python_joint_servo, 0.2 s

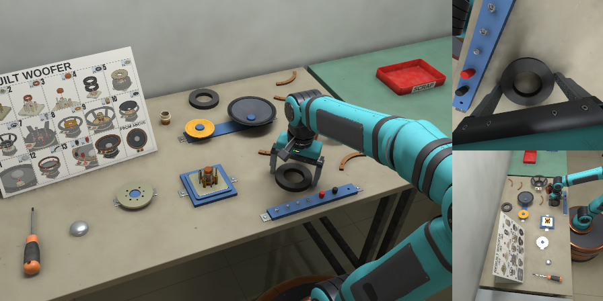R joints -6 -24 138 0 66 43, 378 33 15, 0 0 -100, 60 80 0, 108. Camera -450 467 901, 72 -21 -66, -25 -97 3
arm.servo_j([-0.103, -0.419, 2.410, 0.001, 1.151, 0.744])
arm.gripper.move(0.108)

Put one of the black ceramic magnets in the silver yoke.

arm.servo_j([-0.104, -0.421, 2.412, -0.002, 1.150, 0.747])
arm.gripper.move(0.074)
